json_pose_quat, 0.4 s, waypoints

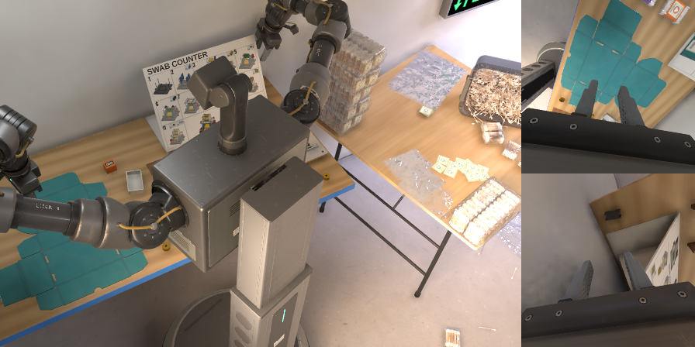R 539 -625 180, 26 10 -96, -89 42 -20, 49. L 410 369 312, 0 0 -100, 100 -3 0, 32. Base. Camera -610 661 1557, 42 -49 -77, -72 -70 5
{"right": {"position": [0.539, -0.625, 0.180], "rotation": [0.137, -0.540, 0.830, -0.029], "gripper": 0.049}, "left": {"position": [0.410, 0.369, 0.312], "rotation": [0.000, -0.719, -0.695, 0.000], "gripper": 0.032}, "base": [0.000, 0.000, 0.000]}

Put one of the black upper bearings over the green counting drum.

{"right": {"position": [0.541, -0.640, 0.052], "rotation": [0.138, -0.538, 0.831, -0.032]}, "left": {"position": [0.410, 0.370, 0.312], "rotation": [0.001, -0.719, -0.695, 0.000]}}
